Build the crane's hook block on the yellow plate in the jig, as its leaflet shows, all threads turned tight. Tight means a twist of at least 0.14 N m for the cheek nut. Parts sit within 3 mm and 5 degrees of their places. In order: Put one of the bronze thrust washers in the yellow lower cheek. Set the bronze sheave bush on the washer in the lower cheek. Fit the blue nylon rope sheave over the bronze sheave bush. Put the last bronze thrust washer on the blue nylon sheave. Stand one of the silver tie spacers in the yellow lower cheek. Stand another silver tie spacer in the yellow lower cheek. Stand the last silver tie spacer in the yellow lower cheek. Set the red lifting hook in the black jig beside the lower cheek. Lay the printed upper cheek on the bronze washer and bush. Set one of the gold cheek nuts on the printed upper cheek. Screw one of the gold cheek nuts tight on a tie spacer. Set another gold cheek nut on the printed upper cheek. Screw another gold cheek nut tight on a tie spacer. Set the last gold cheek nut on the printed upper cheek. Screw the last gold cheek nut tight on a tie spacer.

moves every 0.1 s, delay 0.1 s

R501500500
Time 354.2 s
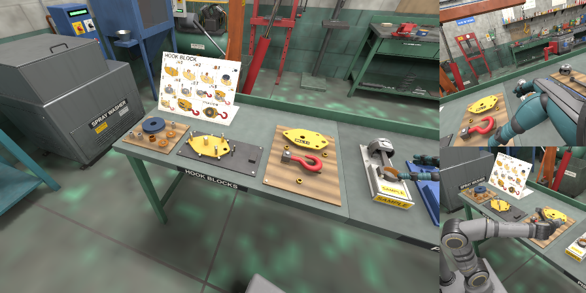C544 R609580316449553568582507556081t513490603i518589604m503590605e548549224

B500502501
B500508502
R500500501 B500516504
B500525505
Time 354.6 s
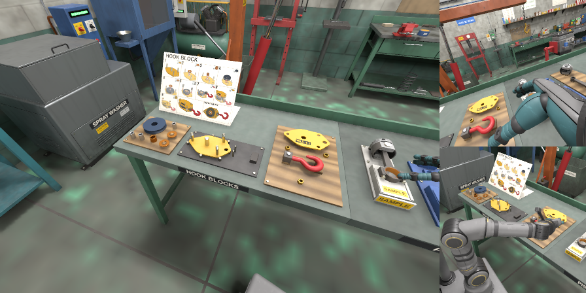C544 R609581316449553568582507556081t513490603i518589604m503590605e547549224

B500534507
B499541509
B499548511
B499554513
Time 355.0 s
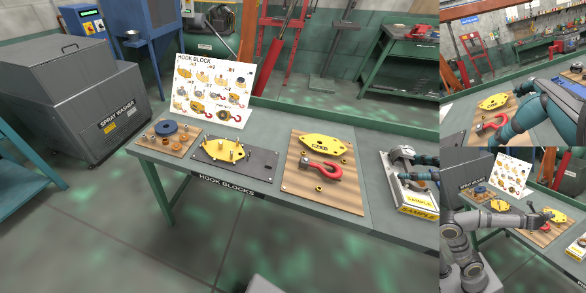C544 R609581316449553568582507557081t513490603i518589604m503590605e547549224

B499560514
B499564515
B498568516
B498571517
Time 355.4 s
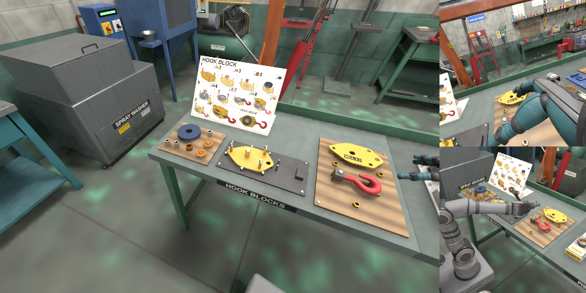C544 R609581316449553568582507556081t513490603i518589604m503590605e547549224

B498573517
B499574517
B499575517
B499574517
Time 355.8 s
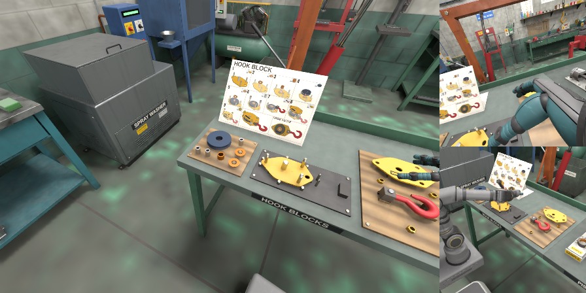C544 R609580316449553568582507556081t513490603i518589604m503590605e548549224

B498571516
B498568515
B499564515
B499560514
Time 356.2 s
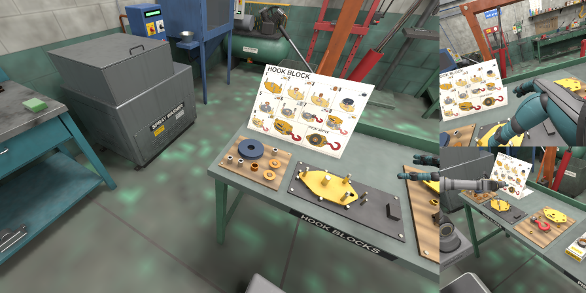C544 R609580316449553568582507556081t513490603i518589604m503590605e548549224

B499554513
B499548511
B500540509
B500533507
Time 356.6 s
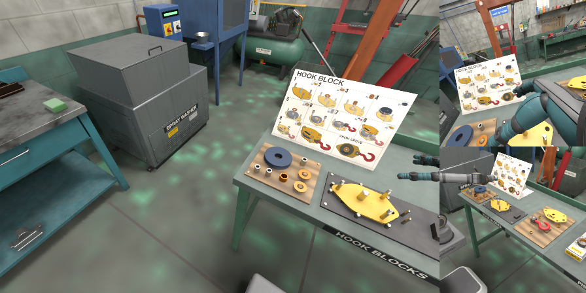C544 R609580316449553568582507556081t513490603i518589604m503590605e548549224

B500525506
B499517504
B500508502
hold
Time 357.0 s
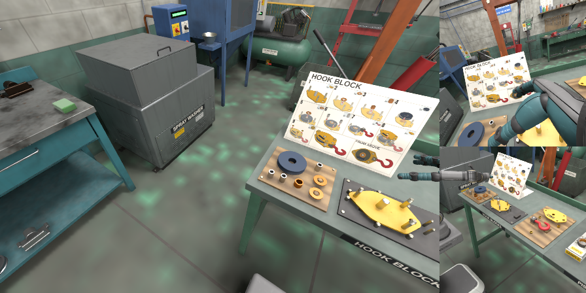C544 R609580316449553568582507556081t513490603i518589604m503590605e548549224

hold
hold
hold
hold
hold
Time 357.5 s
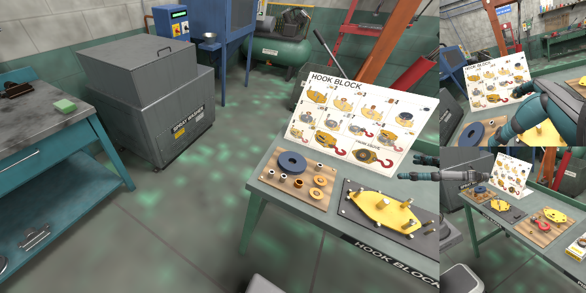C544 R609580316449553568582507556081t513490603i519589604m504590605e548549224

Ri501500500m501500500
Ri502500500
Rm502500500
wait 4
R499507506498495495500t500503501i500494501m500496500
R496514513497490490500t500509501i500488501m500491500
R493523521495484485500t500511501i500487501m500488500
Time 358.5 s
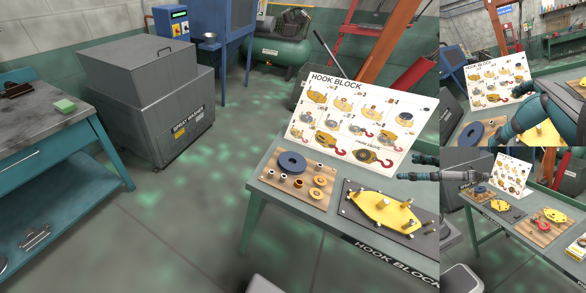C544 R608582318449556565580504560078t513493604i520582605m505586605e549548225

R491528525494480482500t500511500i500496500m500489500
R489531528493478480500t500504500i500496500m500495500
R489532529492477478500t500502500i500501500m500499500
R488532529492476478500t500508500i500495500m500496500
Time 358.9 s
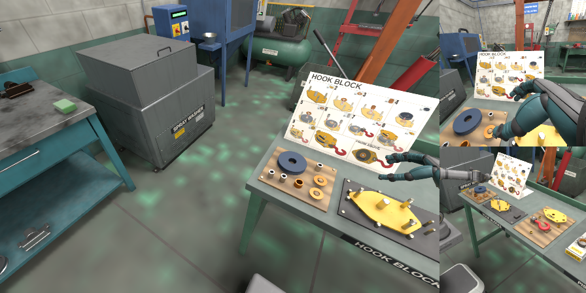C544 R605592325449571548564494577061t513502605i520576606m505576605e554548233

R488532529492476478500t500502500i500499500m500498500
R487533529493477478500t500507500i500497500m500496500
R487533529493477478500t500498500i500501500m500501500
R487533528493477478500m500501500
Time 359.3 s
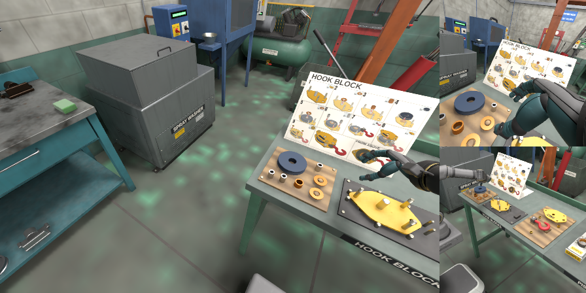C544 R601603334459587529538488592053t513508605i520573606m505573605e559549242

R487533528492477478500m500501500
R487533528492477478500
R487534527492477478500
R488535524493477479500
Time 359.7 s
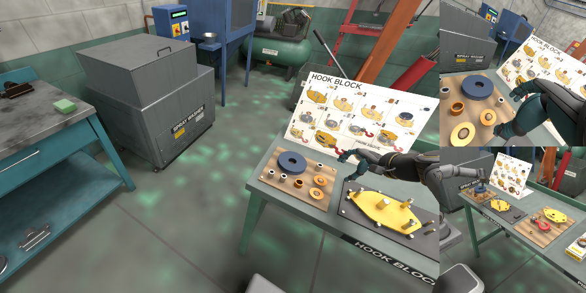C544 R597615343477597512510491599057t513505605i520574606m505574605e562551251

R490535520493477479500
R493531513494480482500
R496525508495485486500
R498516503497491491500
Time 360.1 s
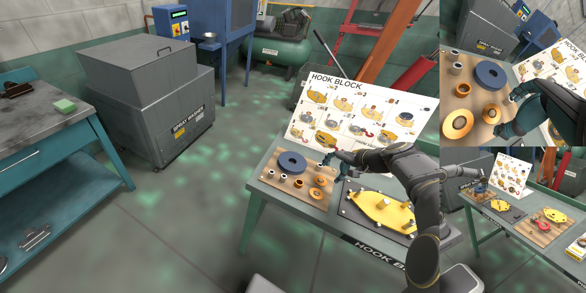C544 R595625347496600501486498599057t513505605i520574606m505574605e564554259

hold
hold
hold
hold
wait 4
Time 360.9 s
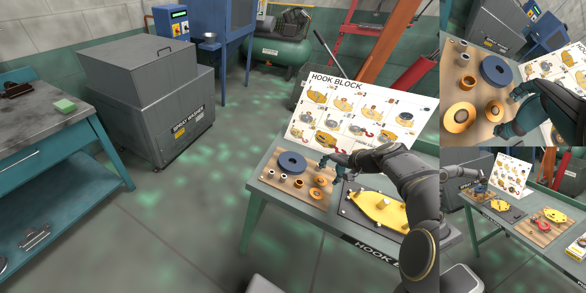C544 R595627348500600500482500598057t513505605i520574606m505574605e564555260

hold
R498505502
R496511505
R495516505
R496517504
R498517502
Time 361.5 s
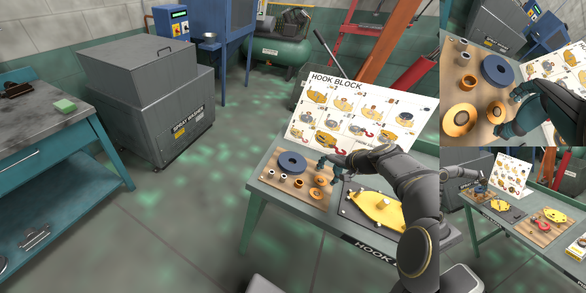C544 R593631349500600500482500598057t513505605i520574606m505574605e564556261

R500517500
R501516500
R501515500
hold
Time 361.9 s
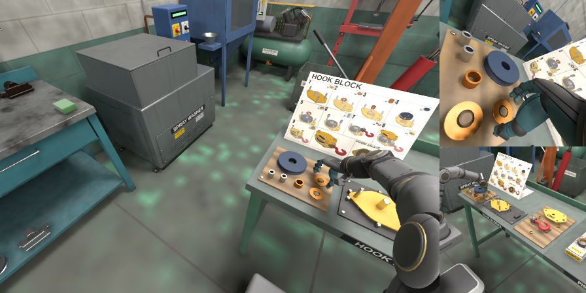C544 R593636349500600500482500598057t513505605i520574606m505574605e565557263

R500506500
hold
hold
hold
